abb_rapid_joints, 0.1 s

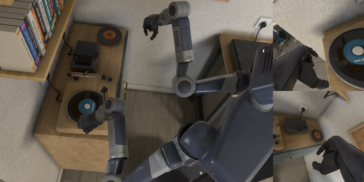R joints -44 84 42 78 -55 -99 -16, 587 -73 375, 0 0 -100, 100 0 0, 11, tips 15 28 124, 15 65 125, 6 44 74, -10 40 66, -21 39 60. L joints 69 62 -86 106 25 -98 92, 475 373 131, 7 -4 -100, -45 -89 0, 55, tips 15 1 124, 15 -95 126, 6 -44 74, -10 -40 66, -22 -39 60. Torso joints 598. Camera 67 554 1088, 36 -42 -83, -65 -75 10
T_ROB_R: MoveAbsJ [-44.5,83.5,42.4,78.2,-55.5,-98.9,-16.0], vmax, fine, tool0;
T_ROB_R: g_MoveTo 11.5;
T_ROB_R: Set_thumb [14.7,28.0,124.1];
T_ROB_R: Set_index [15.0,65.2,125.0];
T_ROB_R: Set_middle [6.1,43.6,74.4];
T_ROB_R: Set_ring [-10.1,40.3,66.3];
T_ROB_R: Set_little [-21.4,38.9,59.6];
T_ROB_L: MoveAbsJ [68.7,61.7,-86.4,105.7,25.5,-98.4,92.0], vmax, fine, tool0;
T_ROB_L: g_MoveTo 54.9;
T_ROB_L: Set_thumb [15.3,0.8,124.3];
T_ROB_L: Set_index [14.8,-94.5,125.6];
T_ROB_L: Set_middle [6.2,-43.5,74.2];
T_ROB_L: Set_ring [-9.9,-39.9,66.0];
T_ROB_L: Set_little [-21.5,-39.0,59.6];
Set_torso [598.1];

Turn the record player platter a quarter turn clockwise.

T_ROB_R: g_MoveTo 11.9;
T_ROB_R: Set_thumb [14.5,27.4,124.4];
T_ROB_R: Set_index [14.6,65.9,125.1];
T_ROB_R: Set_middle [6.0,43.5,74.4];
T_ROB_R: Set_ring [-10.1,40.4,65.6];
T_ROB_R: Set_little [-21.1,39.7,59.2];
T_ROB_L: MoveAbsJ [68.6,61.3,-87.1,105.3,24.8,-97.6,92.1], vmax, fine, tool0;
T_ROB_L: g_MoveTo 53.4;
T_ROB_L: Set_thumb [15.3,-2.2,124.3];
T_ROB_L: Set_index [14.7,-92.5,125.6];
T_ROB_L: Set_middle [6.4,-43.6,74.6];
T_ROB_L: Set_ring [-10.0,-40.0,66.5];
T_ROB_L: Set_little [-21.3,-39.1,59.4];
